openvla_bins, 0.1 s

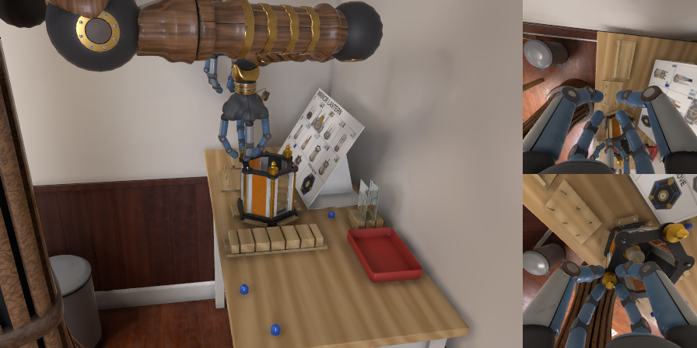R -49 -65 1294, -3 90 44, 23 43 -87, 35, tips 0 -27 179, 28 0 179, 0 27 179, -27 0 179. L -124 -296 1493, -2 90 44, 49 -37 79, 39, tips 0 29 179, 29 0 179, 0 -29 179, -29 0 178. Camera 694, 3 -90 -44

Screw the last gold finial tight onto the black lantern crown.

128 128 128 127 130 129 33 128 129 128 127 128 128 128 127 128 129 128 128 128 128 128 128 128 128 51 128 128 128 128 128 128 128 128 128 128 128 128
